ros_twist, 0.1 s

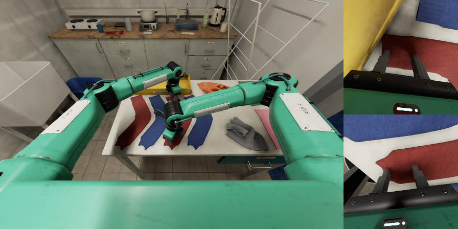R 404 -6 881, 1 0 -100, 88 -47 1, 50. L 698 -12 880, -1 0 -100, -90 -44 0, 50. Base. Head 0 52. Camera 132 0 1425, 62 0 -79, 0 -100 0

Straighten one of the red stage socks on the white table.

right_twist: {linear: {x: -0.001, y: -0.001, z: -0.014}, angular: {x: 0.00, y: 0.00, z: 0.00}}
right_gripper: {position: 0.050}
left_twist: {linear: {x: 0.000, y: -0.001, z: -0.011}, angular: {x: 0.00, y: 0.00, z: 0.00}}
left_gripper: {position: 0.050}
cmd_vel: {linear: {x: 0.000, y: 0.000}, angular: {z: 0.00}}
head: {pan: 0.00, tilt: 0.00}
